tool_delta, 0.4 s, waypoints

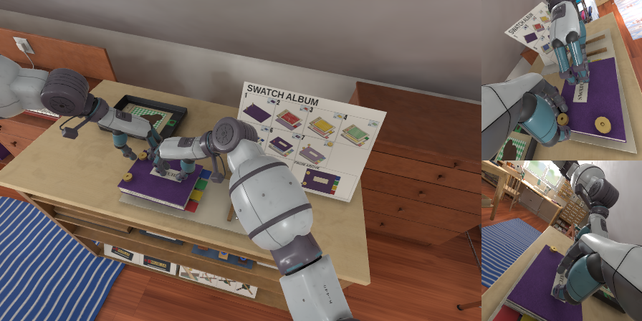R -158 573 415, -28 96 7, -93 -28 24, 25, tips 21 36 154, 30 81 154, 6 81 154. L -265 580 487, -2 100 -1, -95 -2 -31, 30, tips 21 -33 153, 34 -83 155, 9 -83 154. Base. Camera 672, 6 77 64, 100 -7 0

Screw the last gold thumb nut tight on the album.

R500500503498500500505t500495500i500500500m500500500 L500498499501500440501t500500500i500499500m500500500 B500500500
